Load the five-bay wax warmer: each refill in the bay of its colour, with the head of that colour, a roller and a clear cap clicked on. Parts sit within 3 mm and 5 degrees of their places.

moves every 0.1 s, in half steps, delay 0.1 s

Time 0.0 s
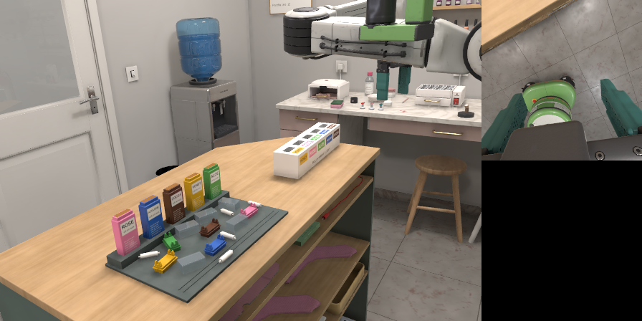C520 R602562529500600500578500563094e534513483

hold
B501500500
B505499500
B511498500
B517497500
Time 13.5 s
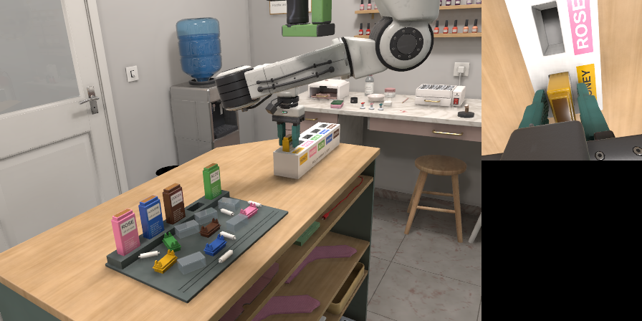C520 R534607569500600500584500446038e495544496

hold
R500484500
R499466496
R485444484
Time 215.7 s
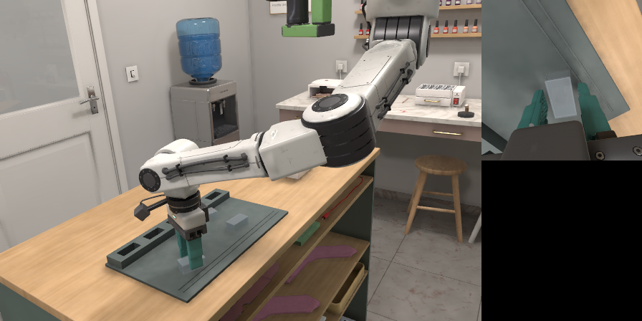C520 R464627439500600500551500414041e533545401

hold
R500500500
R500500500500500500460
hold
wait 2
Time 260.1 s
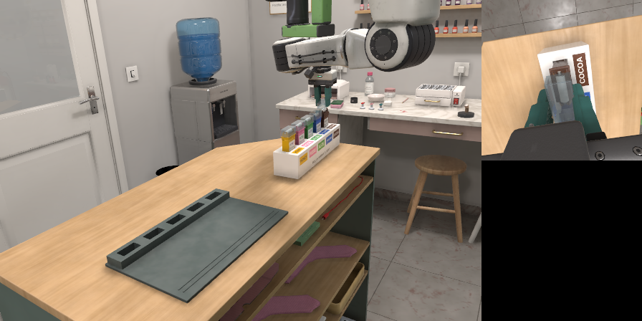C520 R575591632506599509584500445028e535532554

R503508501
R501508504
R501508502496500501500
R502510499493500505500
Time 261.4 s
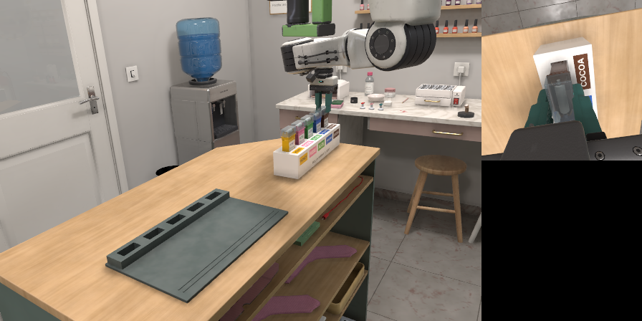C520 R575596633500600500584500445028e541534558

R500504500
R500494500
R499486498
R499484498
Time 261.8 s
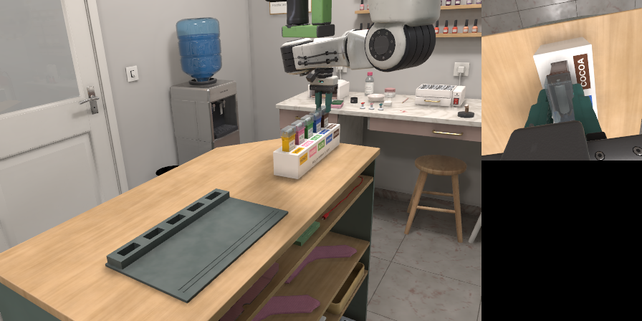C520 R575596633500600500584500445028e541534558

R500490500
hold
hold
hold
R500506500
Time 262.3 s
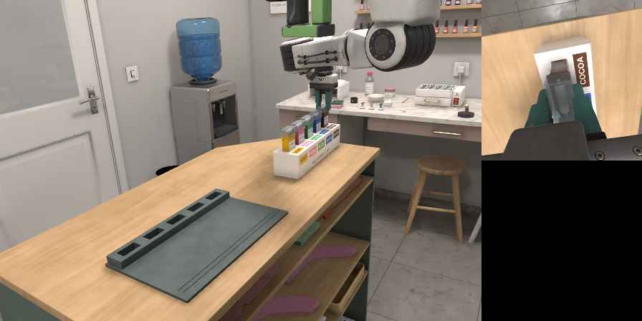C520 R575594633500600500584500445028e541533558

R500512500500500500512
R502510499
hold
R499500498
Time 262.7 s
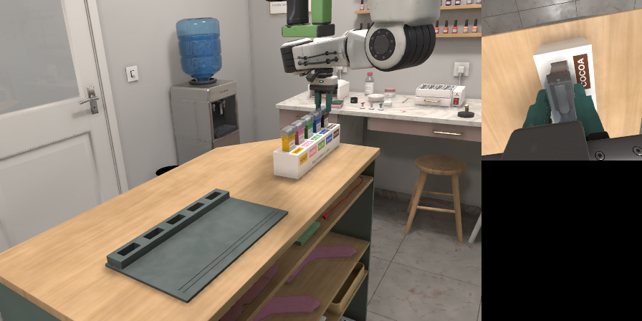C520 R575596633500600500584500445036e541534558

hold
hold
hold
R500486500
R501470497
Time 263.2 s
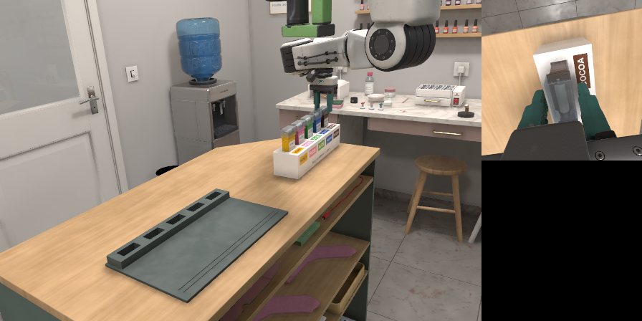C520 R575596633500600500584500445040e541535557

R501444491
R501426480500500500530
R503422456e461462483
R504434432e446470469
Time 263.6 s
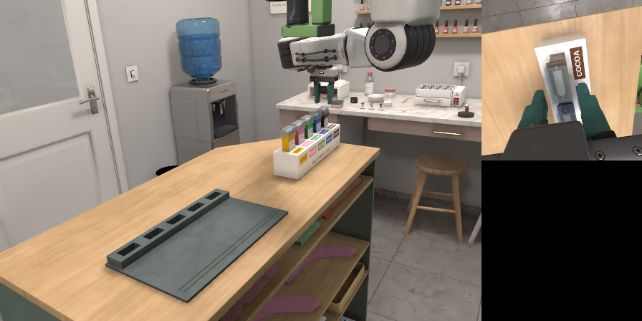C520 R575586631500600500584500445040e538530557

R504448419e444480465
R505456421e448484464
R503470439
R502482459
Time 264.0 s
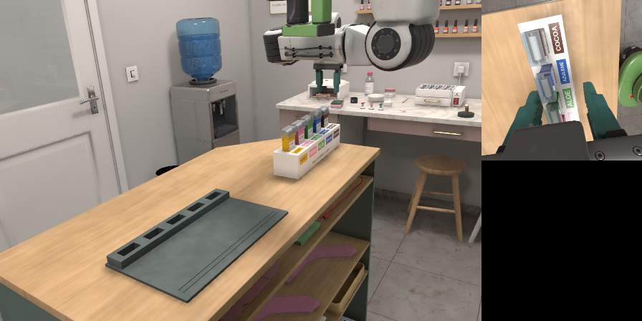C520 R576574616500600501584501445058e527525550

R501490480
hold
hold
hold
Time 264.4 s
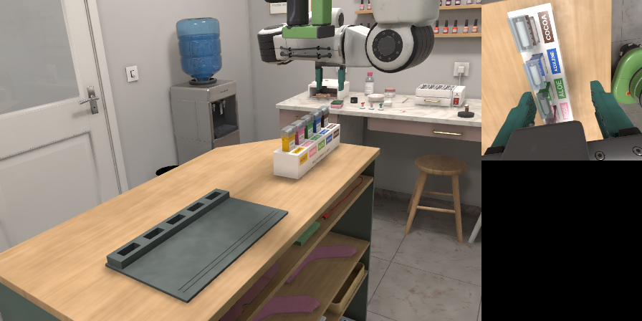C520 R576571610500600500584500445070e524524547

hold
hold
hold
hold
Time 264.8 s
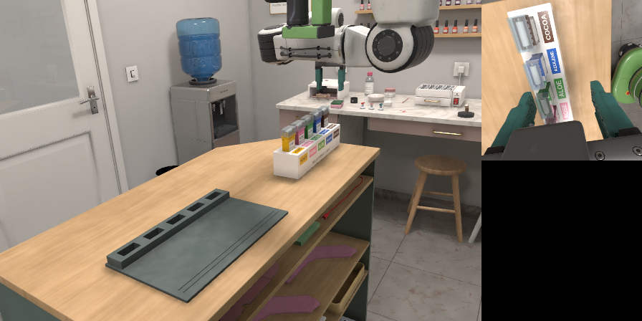C520 R576571610500600500584500445070e524524547

hold
hold
hold
hold
